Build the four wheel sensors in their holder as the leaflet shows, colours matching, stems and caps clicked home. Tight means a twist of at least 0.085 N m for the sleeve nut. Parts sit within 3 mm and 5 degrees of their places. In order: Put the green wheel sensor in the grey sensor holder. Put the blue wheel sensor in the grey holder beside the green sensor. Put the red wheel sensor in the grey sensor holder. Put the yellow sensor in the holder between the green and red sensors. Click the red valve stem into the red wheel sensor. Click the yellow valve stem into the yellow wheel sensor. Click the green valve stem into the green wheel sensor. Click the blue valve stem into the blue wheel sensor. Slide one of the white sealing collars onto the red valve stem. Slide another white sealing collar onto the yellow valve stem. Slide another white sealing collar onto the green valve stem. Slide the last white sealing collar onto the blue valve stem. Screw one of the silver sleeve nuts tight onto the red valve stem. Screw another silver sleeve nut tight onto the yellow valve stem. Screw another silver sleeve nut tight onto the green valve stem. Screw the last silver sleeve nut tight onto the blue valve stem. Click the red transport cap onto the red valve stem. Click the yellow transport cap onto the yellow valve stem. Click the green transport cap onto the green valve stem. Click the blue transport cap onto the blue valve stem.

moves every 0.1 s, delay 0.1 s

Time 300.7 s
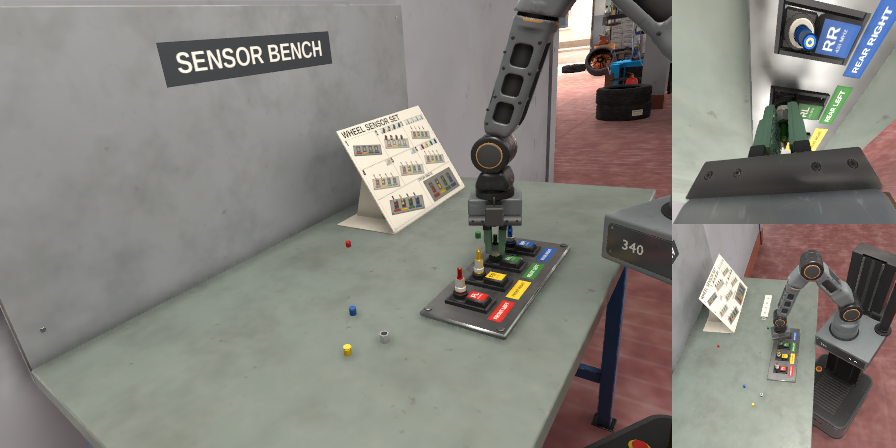C520 R567599454500600500590501456013e596472435

R500501500500553500500
R500501500500553500500
R500501500500550500500
R500500500500482500500
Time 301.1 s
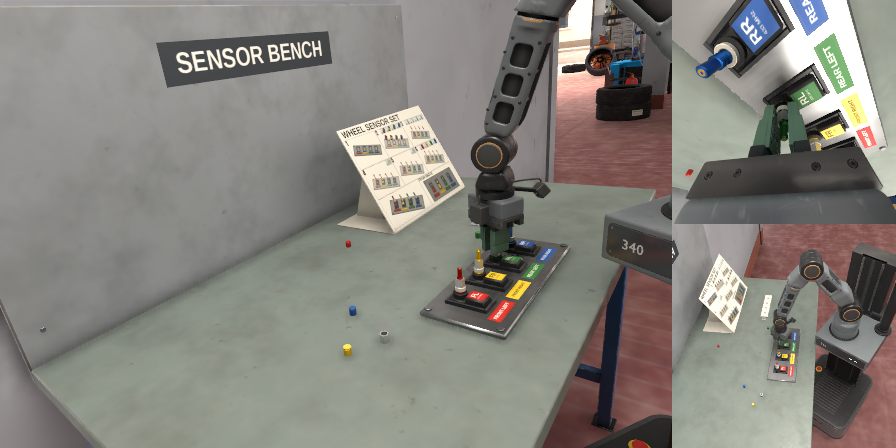C520 R567599454499600500531500405013e596472435

hold
hold
hold
hold
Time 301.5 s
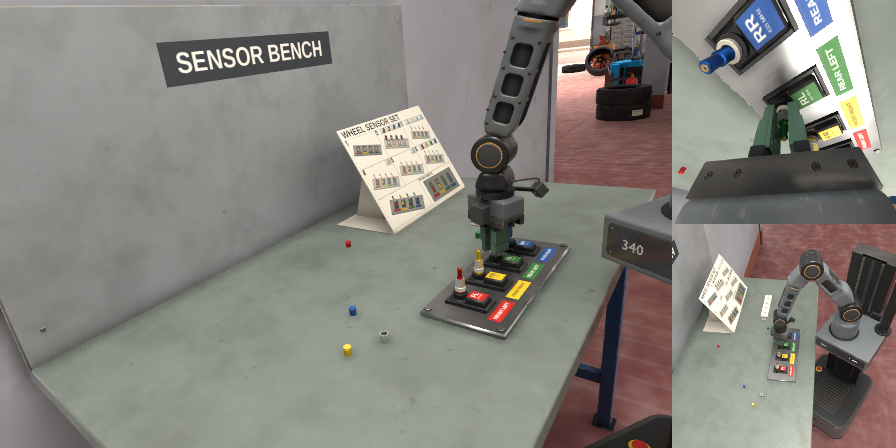C520 R567599454499600500545501411013e596472435

R500500500500517500500
R500500500500532500500
R500500500500523500500
R500500500500508500500
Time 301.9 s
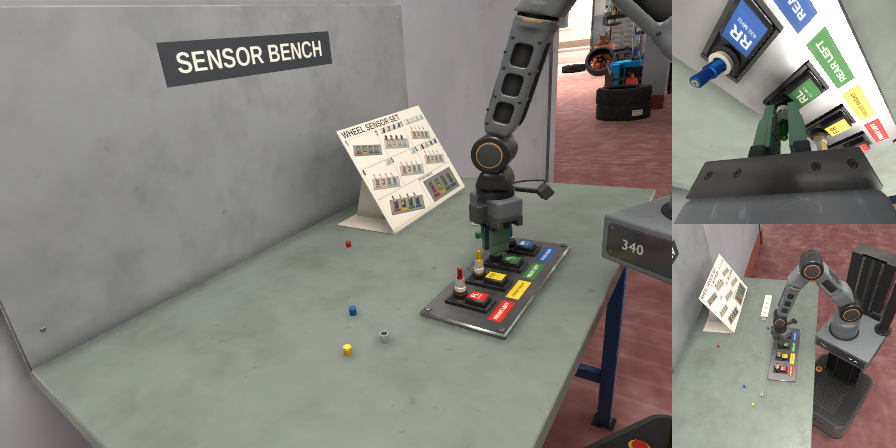C520 R567599454499600500522500403013e596472435

hold
hold
R500500500500501500510
hold
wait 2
